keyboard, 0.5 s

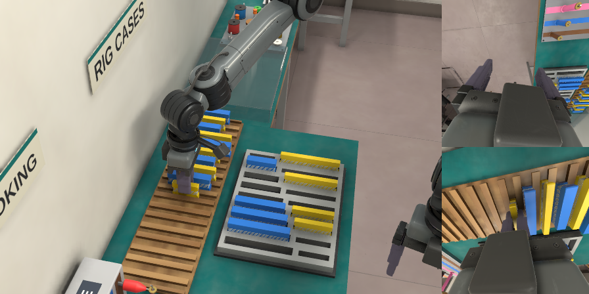R -71 912 938, 0 100 0, 23 0 97, 11. L 320 725 546, 0 100 0, -88 0 48, 94. Base. Camera 953, 1 65 76, 100 -1 0

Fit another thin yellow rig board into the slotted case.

R> d4 r38 s4 x11
